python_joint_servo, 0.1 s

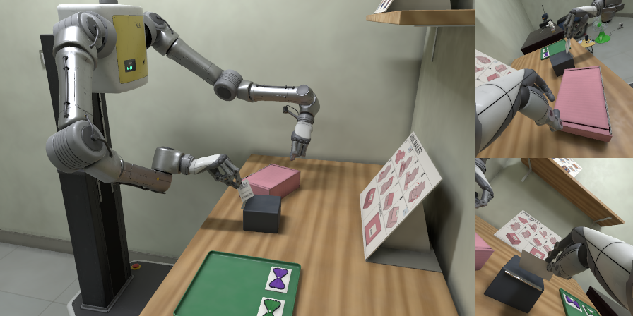R joints 23 51 -83 106 -58 -73 120, 532 -204 949, 70 0 -71, 71 -1 70, 0, tips 18 45 134, 28 55 135, 4 55 134, -11 43 66. L joints 49 16 -20 50 73 -87 -63, 682 124 922, -23 -8 -97, -11 99 -5, 10, tips 17 -32 122, 18 -69 123, 7 -47 80, -11 -44 71. Torso joints 901. Base. Camera 764 -1250 1430, -20 92 -35, 98 21 -1
right.servo_j([0.400, 0.888, -1.449, 1.843, -1.019, -1.277, 2.087])
right.gripper.move(0.000)
right.move_thumb(0.018, 0.045, 0.134)
right.move_index(0.028, 0.055, 0.135)
right.move_middle(0.004, 0.055, 0.134)
right.move_ring(-0.011, 0.043, 0.066)
left.servo_j([0.851, 0.280, -0.351, 0.871, 1.268, -1.510, -1.093])
left.gripper.move(0.010)
left.move_thumb(0.017, -0.032, 0.122)
left.move_index(0.018, -0.069, 0.123)
left.move_middle(0.007, -0.047, 0.080)
left.move_ring(-0.011, -0.044, 0.071)
torso.move(0.901)
base.move(0.000, 0.000, 0.000)

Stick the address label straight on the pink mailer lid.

right.servo_j([0.406, 0.909, -1.439, 1.902, -0.999, -1.290, 2.048])
right.move_thumb(0.021, 0.078, 0.116)
right.move_index(0.020, 0.038, 0.127)
right.move_middle(0.005, 0.042, 0.127)
right.move_ring(-0.011, 0.044, 0.063)
left.servo_j([0.854, 0.280, -0.351, 0.868, 1.268, -1.510, -1.094])
left.gripper.move(0.009)
left.move_thumb(0.017, -0.033, 0.122)
left.move_ring(-0.011, -0.044, 0.072)
